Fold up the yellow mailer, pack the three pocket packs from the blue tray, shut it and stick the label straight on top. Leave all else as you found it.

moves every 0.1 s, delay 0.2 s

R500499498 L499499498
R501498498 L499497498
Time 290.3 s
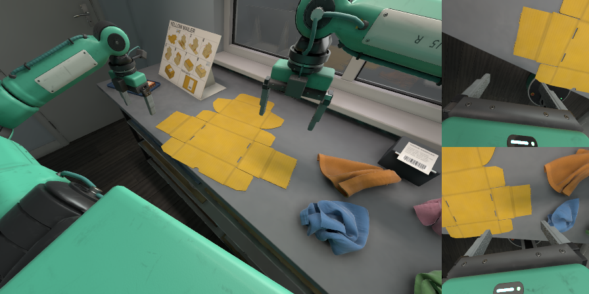C547 R540567335500600500588500452110e614524280 L427588380500600500587500452110e363561318 E529547

R501494499e499495501 L500494498e500493500
R501488499e499489501 L500488497e500489500
R500482498e499483501 L500482497e500484500
R500478498e499481501 L499477498e499474499
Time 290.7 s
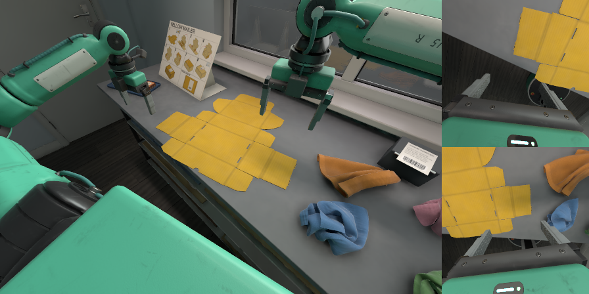C547 R540567335500600499588500452110e614525280 L427588380500600500587500452110e363561318 E529547

R500473498e498478501 L500473498e498459496
R500472499e498477501 L499472498e497457496
R500474498e498478501 L500475498e499469498
R500479499e499481501 L500479498e500481500
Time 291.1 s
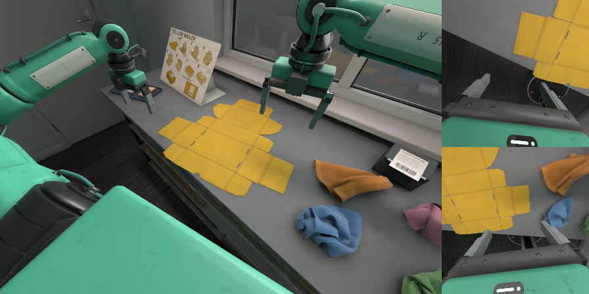C547 R540566335500600499588500452110e614525280 L427587380500600500588500452110e363558317 E529547

R500480499e499481501 L500480498e500476499
R501480499e499481501 L500479498e500476499
R501480498e500482501 L500479498e500477499
R501479498e499481501 L500479497e500476499
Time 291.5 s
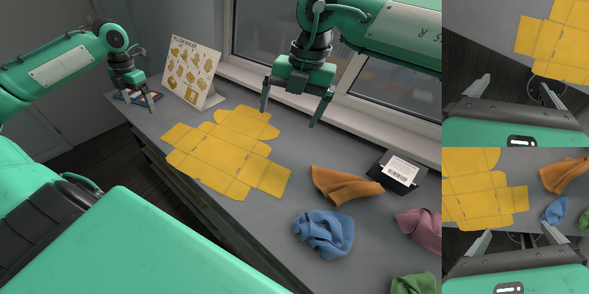C547 R540565335500600499588500452110e614524280 L427586380500600500587500452110e363556317 E529547

R500481499e499482501 L499480498e500479500
R500481499e499483501 L499481498e500481500
R500481498e499483502 L500482498e500479499
R501479498e499481501 L500479498e500474499
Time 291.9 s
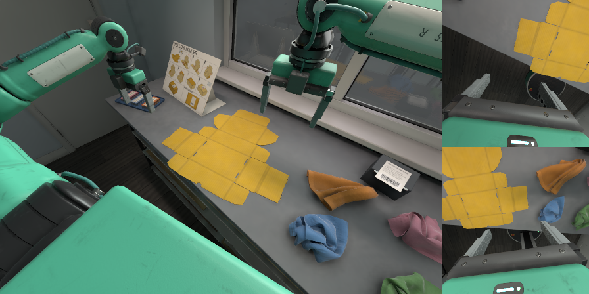C547 R540565335500600499588500452110e614524280 L427586380500600500588500452110e363556317 E529547

R501480498e499481501 L500479498e500476499
R501480498e499481501 L500480497e500477499
R500481498e499482502 L500480498e500478499
R500480499e499481502 L499479498e500479500
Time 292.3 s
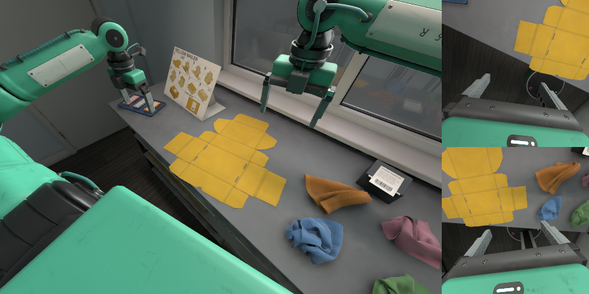C547 R540565335500600499588500452110e614524280 L427586380500600500588500452110e363556317 E529547

R500479499e499480502 L499479498e500479500
R500477498e499479501 L500477498e500478500
R501479498e500480501 L500479497e501485502
R501484498e500483501 L500484497e502493502
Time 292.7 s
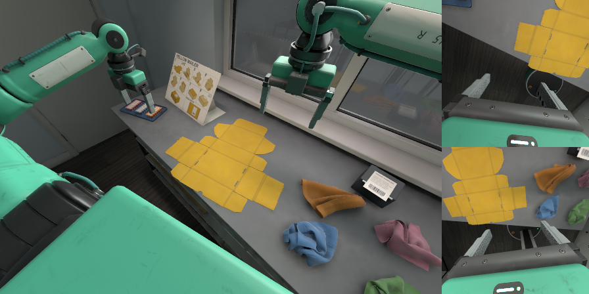C547 R540566335500600499588500452110e614525280 L427587380500600500588500452110e363558317 E529547

R501490498e500489501 L499491497e501497501
L499496498e499497499
Le499497499
hold
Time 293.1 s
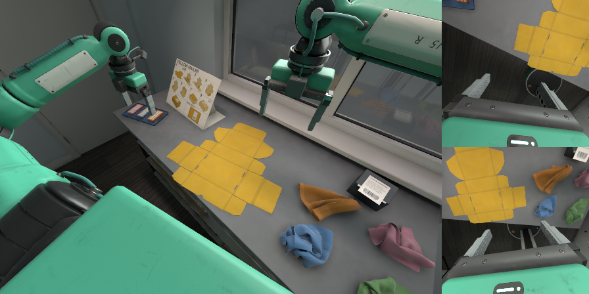C547 R540567335500600499588500452110e614524280 L427588380500600500587500452110e363561318 E529547

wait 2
B500503500
B500511499
B500521498
B501532497
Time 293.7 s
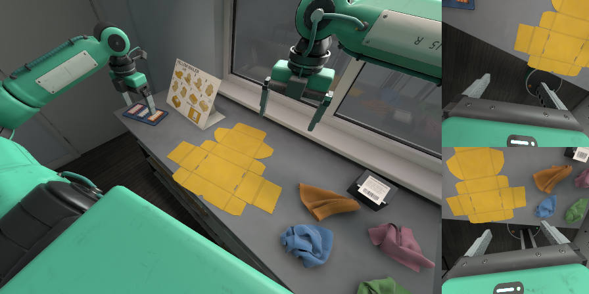C547 R540568335500600499588500452110e614524280 L427588380500600500587500452110e363561318 E529547

R496499501 B501542496
B501550495
B501556494
B502560494
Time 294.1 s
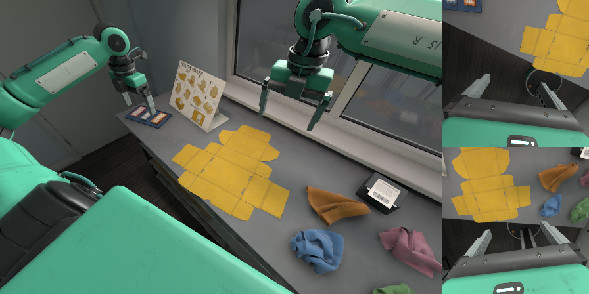C547 R540567335499600500588500452110e613524281 L427588380500600500588500452110e363561318 E529547

B502563493
B502563494
B501562494
B501558494
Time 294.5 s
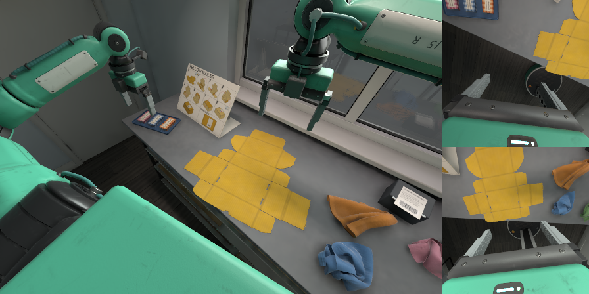C547 R540567335500600499588500452110e614524280 L427588380500600500588500452110e363561318 E529547

B501553495
B501546496
B501538496
B501528497
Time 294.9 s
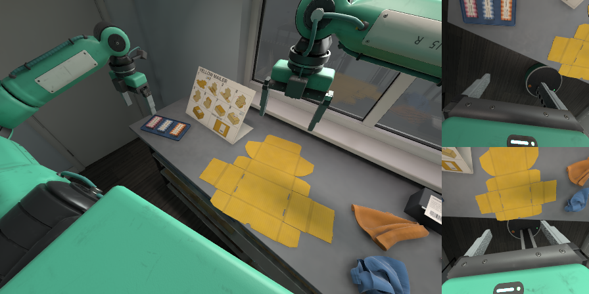C547 R540567335500600499588500452110e615524279 L428589379500600500587499452110e364561317 E529547

B500516499
B500507500
hold
hold
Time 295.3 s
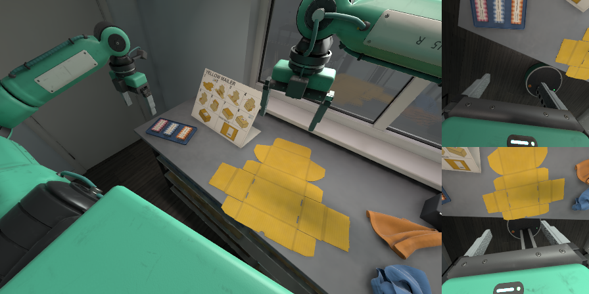C547 R541567335500600499588500452110e616524278 L428589379500600499587499452110e365560317 E529547

hold
hold
hold
hold
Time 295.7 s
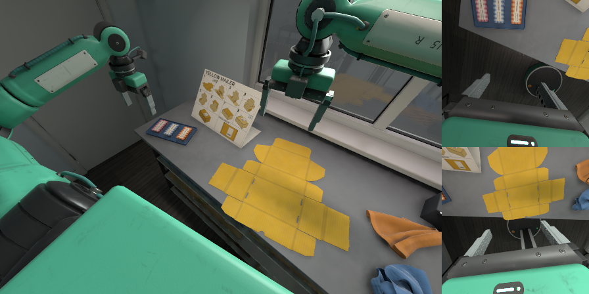C547 R540567335499600499588500452110e614524280 L427588380500600500587500452110e363561318 E529547

hold
hold
hold
hold
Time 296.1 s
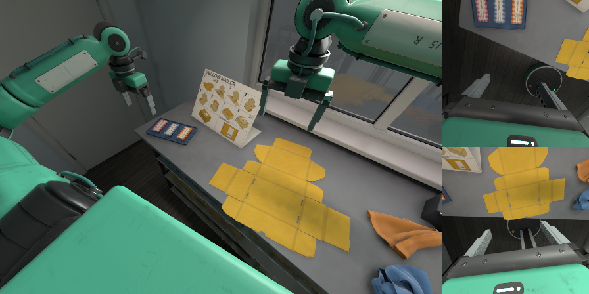C547 R540567335500600499588500452110e614524280 L427588380500600500587500452110e364561318 E529547

E488501
E462504
E430507
E407509
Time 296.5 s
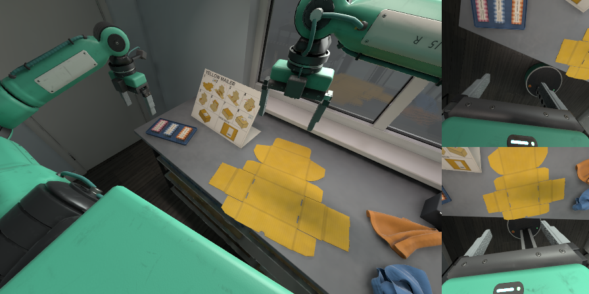C547 R539567335500600499588500453110e614524281 L426588379500600500588500452110e363561317 E529547

E405510
E424508
hold
hold
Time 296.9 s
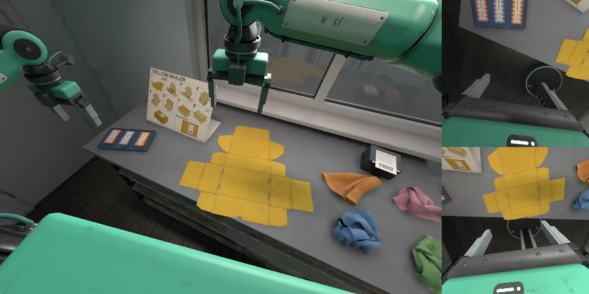C549 R504567343500600499599500483110e592524315 L383588348500600500598500483110e343560269 E510549

hold
hold
hold
hold
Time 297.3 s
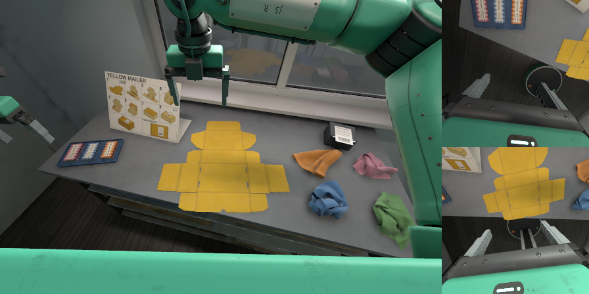C550 R487567342500600499600500499110e578523328 L366587329500600500600500498110e339560244 E501550

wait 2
R500500497499501501500
R497501494497503503500
R494502491494506506500
R491503488491508509500e504511503
R487503484487511511500e505512503
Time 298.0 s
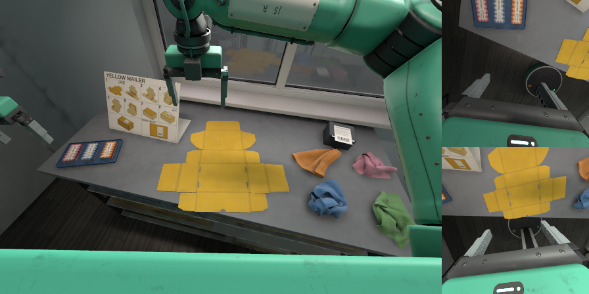C550 R486567341498600497600502497110e578524329 L366587329500600500600500498110e339560244 E501550

R484501481484514512500e506514503
R482499479480517513500e507519504
R480495477476520514500e510523504
R478489477472523515500e510525504
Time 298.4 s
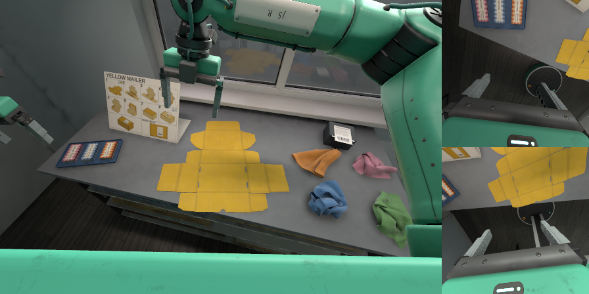C550 R480568335483597482597514480110e581529330 L366587329500600500600500498110e339560244 E501550

R477482478466526515500e512527503
R478475483461528514500e513528502
R479468489456529512500e515532501
R482461498450530511500e516537500
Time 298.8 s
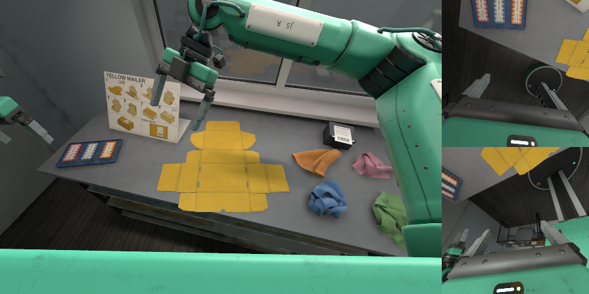C550 R471564326455578456581516444110e586538331 L366587329500600500600500498110e339560244 E501550

R486457509444530509500e515539499
R493456522438529507500e517539497
R500457536433526506500e516540495
R508463550429524506500e519540492
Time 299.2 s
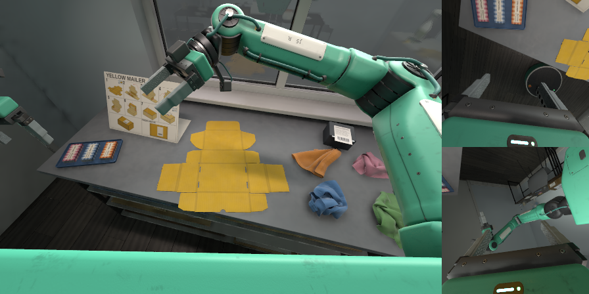C550 R463549326424532444550474417110e592551331 L366588329500600500600500498110e339560244 E501550

R517473564424521505500e518541490
R525488574420518506500
R533506581417515508500
R539526582416513510500
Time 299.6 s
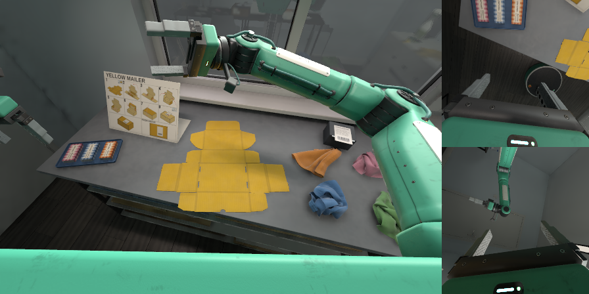C550 R465534345407480469530411466110e600566328 L366587329500600500600500498110e339560244 E501550

R543546579414510512500
R546565569415509514500
R548587558416510514500
R543608542427514506500e516530478
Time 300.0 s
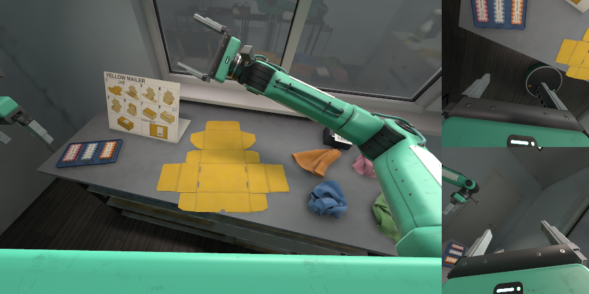C550 R479544379410465525543436564110e608582321 L366587329500600500600500498110e339560244 E501550

R540626529444519493500e511524482
R540630515459519480500e508517486
R547627505466519475500e507512489
R551607496469518476500
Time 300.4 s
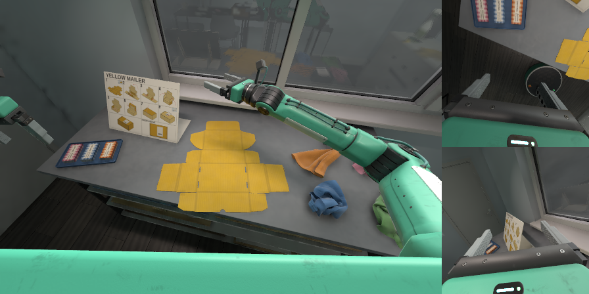C550 R496586399421507561561522576110e615594312 L366587329500600500600500498110e338560244 E501550

R550578493472517480500
R544547491473516485500e499499501
R537528489474514489500e497498503
R532520485474512491500e496497505
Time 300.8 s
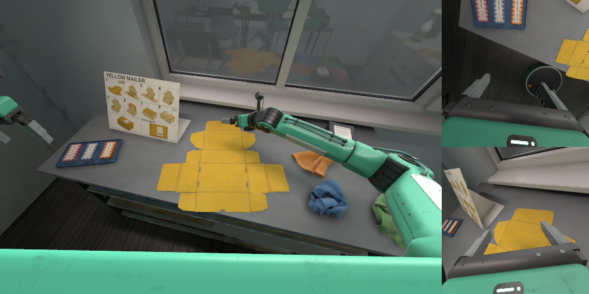C550 R516632399449558563585526545110e618598308 L366587329500600500600500498110e339560244 E501550

R529515481476510491500e496496505
R525510478478508492500e496497505
R522506477479506493500e496497505
R520503478480505494500e496497505
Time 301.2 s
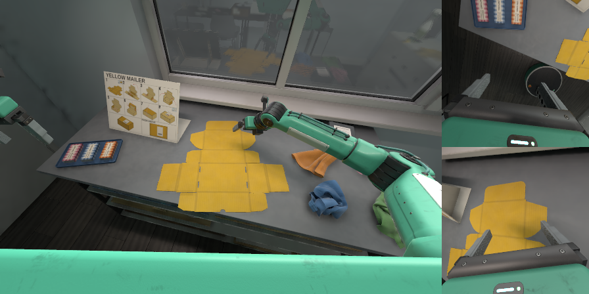C550 R530642393469584544595524519110e618597308 L366587329500600500600500498110e339560244 E501550

R517500478482504494500e496497504
R515498479485503495500e496497504
R512497481487502496500e497498503
R510496484489501497500e496498504
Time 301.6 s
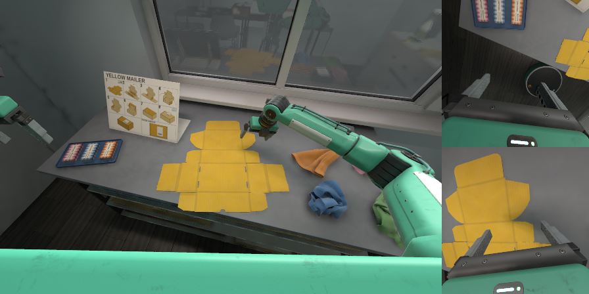C550 R539645384481596520598518505110e617596309 L366587329500600500600500498110e339560244 E501550

R508496487491501497500e496499503
R506497490493501498500
R504498493495500499500
R503498496
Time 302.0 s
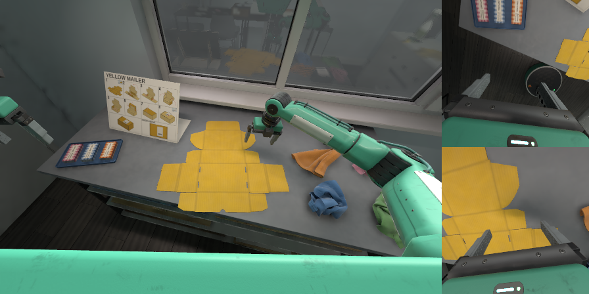C550 R543644377486599505599514500110e617596310 L366588329500600500600500498110e339561244 E501550

hold
hold
hold
hold
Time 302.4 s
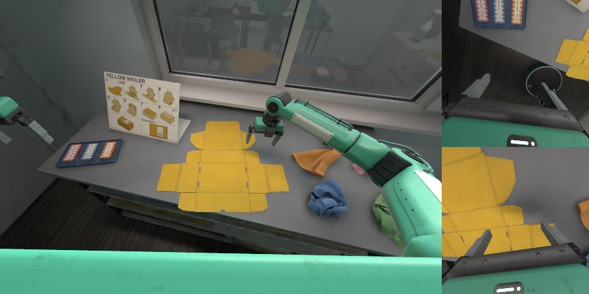C550 R544644376487599500599513500110e617595310 L366588329500600500600500498110e339561244 E501550

hold
R501499498
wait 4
Le500504501
Le501513504
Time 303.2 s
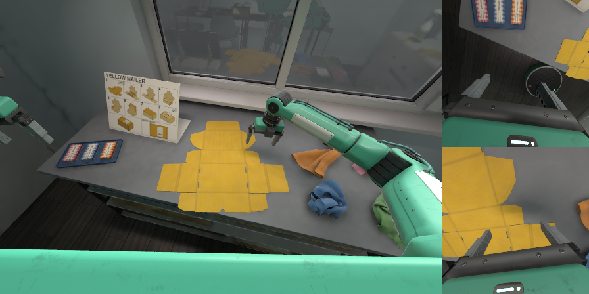C550 R544644375487599500599513500110e617595310 L366588329500600500600500498110e339561244 E501550

R501499499500500500460 L501499497500500500460e502519507
R501510499500500499460 L510506502500500500460e503519512
R501526499500500499460 L524516509500500499460e504517519
R502537499499500500463 L536523515500500498461e506520525
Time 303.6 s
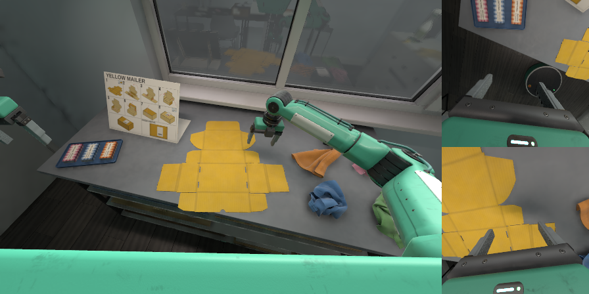C550 R544644375488599500599512500087e617595310 L366588329501600500600499498089e339566245 E501550

R502538499 L541525518e508521530
R502527499 L543526519500500498500e509519531
R501511499 L544527519501500498500e510515531
L545529520501499498500e512516533
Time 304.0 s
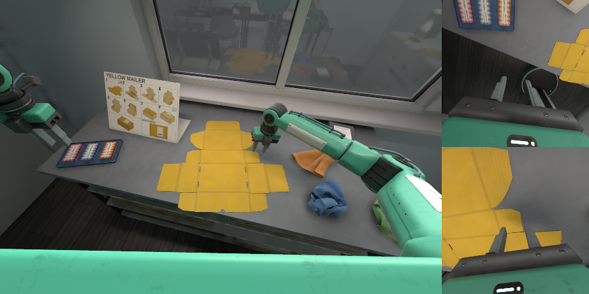C550 R544658375488599499599512499039e615600308 L381598336502600499600498498039e341573254 E501550

L547530521500499498500e517523537
L548531522500500497500e522529539
L549531523e522523537
L549531522501500498500e524521536
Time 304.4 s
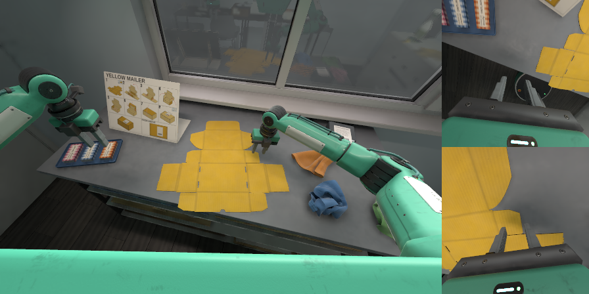C550 R544660375488599499599512499039e615601308 L399610345505600499600495499039e346580268 E501550

L549530522501500498500
L550532522500500498500
L550531523500500498500
L549531523501500498500
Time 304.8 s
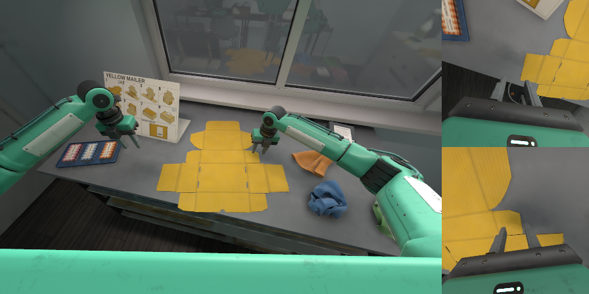C550 R544660375488599499599512499039e615601308 L420623355507600499600493499039e356590283 E501550

L547530522501499498500
L546530521501499498500
L544529521501500498500
L542530520501500498500
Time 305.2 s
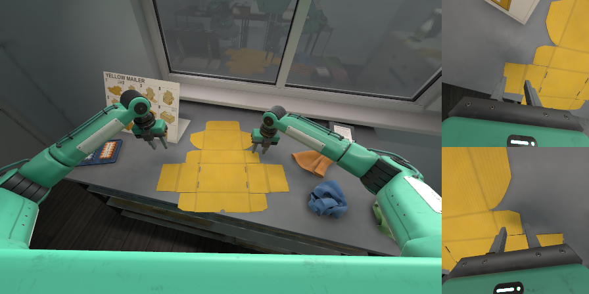C550 R544660375488599499599512499039e615601308 L440637365510600499600490499039e371600296 E501550

L538531518
L528535513
L517539507
L506530502
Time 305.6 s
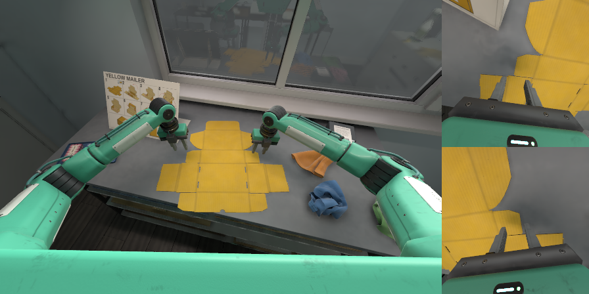C550 R544660375488599499599512499039e614601307 L456650373511599500599489499039e385608304 E501550

hold
hold
L499499499500500499500
hold
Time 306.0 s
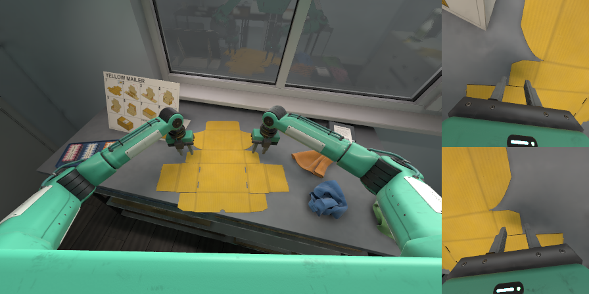C550 R544660375488599499599512499039e615601307 L459660375511599500599489499039e391612304 E501550

hold
R499509497 L501507500e502499502
R499522494501501500500 L502519501
R499526494 L502523501
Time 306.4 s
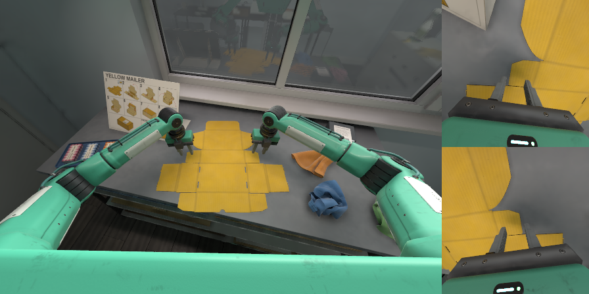C550 R544660375488599499599512499039e615601307 L459660375512599500599488499039e391612304 E501550

R500519497501500500500 L501518499
R500510499 L501509499
hold
hold
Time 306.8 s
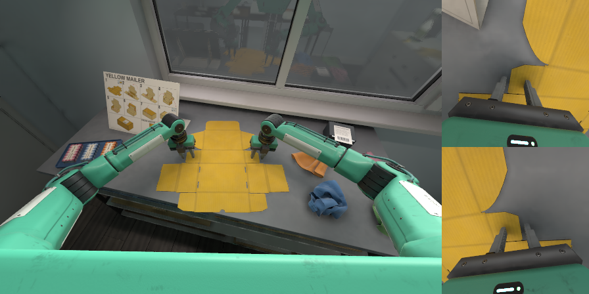C550 R544668374488599501599512499039e614605306 L460667376512599500599488499039e392614304 E501550

R500502499 L500502499
R499499499 L500500499
R493499499 L506499499
R488499499 L511499499
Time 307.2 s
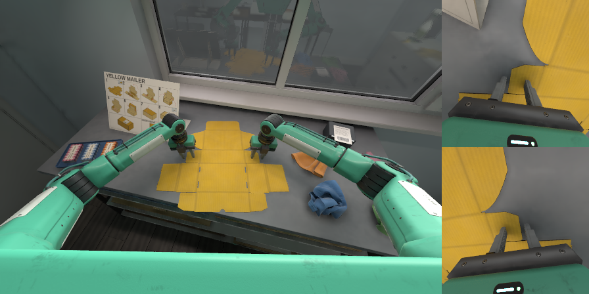C550 R544668374489599501599511499039e613605306 L460667376512599500599488499039e393614305 E501550

R489499499 L510499498
R495498499 L505498498
R495492499 L505492498
R494485499 L506485499
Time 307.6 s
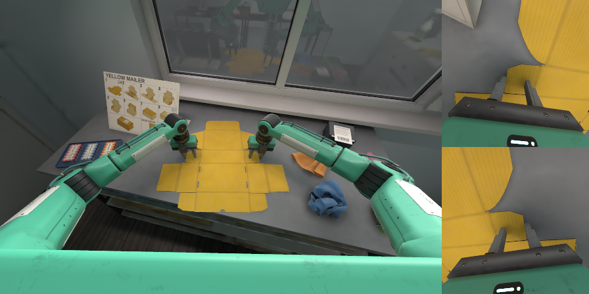C550 R541668374489599500599511499042e612605307 L462667376511599500599489500041e394614305 E501550

R492480499 L508480499
R492480498500500502500 L508481499
R500488498500500503500 L501488499500500497500
R509498499500500504500 L491498499500500496500
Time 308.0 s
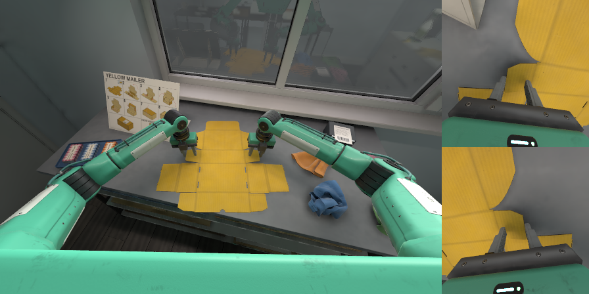C550 R540663374490599501599510499041e612604308 L463662376511599500599489500041e394613306 E501550

R512511499 L488511499
R507519499500500503500 L492519499500500497500
R496515499500500506500 L504514498500500494500
R487503499500500509500e498505498 L513502499500500491500
